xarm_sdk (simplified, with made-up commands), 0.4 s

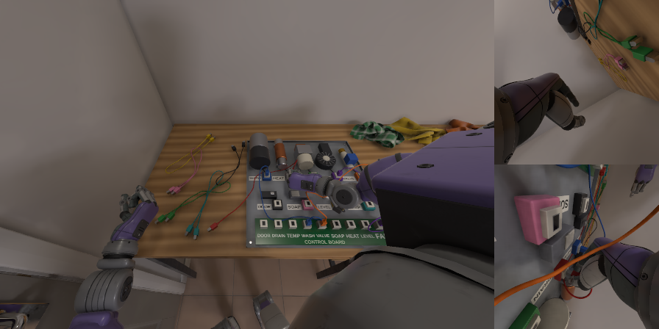R 362 -381 888, 81 -39 -43, 40 91 -9, 3, tips 17 35 124, 15 61 125, 6 44 66, -10 42 58. L 457 137 1000, 98 21 4, -21 98 -5, 12, tips 15 -27 124, 15 -66 125, 6 -43 74, -10 -40 66. Base. Head -28 50. Camera 98 -36 1409, 57 -30 -76, -47 -88 0
right.set_servo_cartesian([362.3, -380.8, 888.4, -168.4, 63.8, 166.9])
right.set_gripper_position(23)
right.move_thumb(17.1, 34.9, 124.5)
right.move_index(15.5, 60.6, 125.2)
right.move_middle(6.2, 44.5, 65.6)
right.move_ring(-9.9, 41.7, 58.5)
left.set_servo_cartesian([457.5, 137.4, 999.9, -51.8, 86.1, -39.4])
left.set_gripper_position(109)
left.move_thumb(14.8, -27.5, 124.0)
left.move_index(14.9, -66.4, 125.3)
left.move_middle(6.5, -43.2, 74.0)
left.move_ring(-9.8, -40.3, 65.8)
base.move(0.0, 0.0, 0.0)
head.move(-28.0, 49.9)

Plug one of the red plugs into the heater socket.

right.set_servo_cartesian([361.4, -380.5, 885.5, -168.3, 63.8, 166.3])
right.set_gripper_position(0)
right.move_thumb(16.1, 38.9, 123.5)
right.move_index(15.7, 55.5, 123.8)
right.move_middle(6.2, 44.6, 65.9)
right.move_ring(-9.9, 41.7, 59.5)
left.set_servo_cartesian([457.5, 137.4, 999.7, -51.9, 86.2, -39.6])
left.move_thumb(14.8, -27.4, 124.0)
left.move_index(14.8, -66.0, 125.9)
left.move_middle(6.4, -43.3, 74.2)
left.move_ring(-9.8, -40.3, 65.9)
base.move(0.0, 0.1, 0.0)
